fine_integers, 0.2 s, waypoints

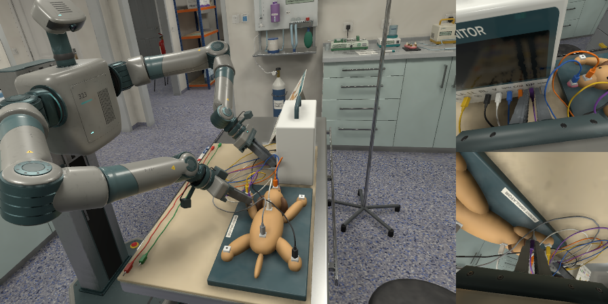R 682 -113 81, 50 51 -70, -71 70 0, 11. L 729 144 72, 71 1 -71, 1 -100 0, 16. Base. Camera 899 -871 641, -29 85 -44, 96 27 -10
68226,-11266,8076,-9176,21942,3829,1075,72854,14392,7244,-28995,-133,-11976,1598,0,0,0

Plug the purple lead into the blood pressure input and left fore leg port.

68088,-11513,8276,-9219,22086,3800,1347,72709,14349,7254,-29024,-15,-11975,1777,-43,23,7
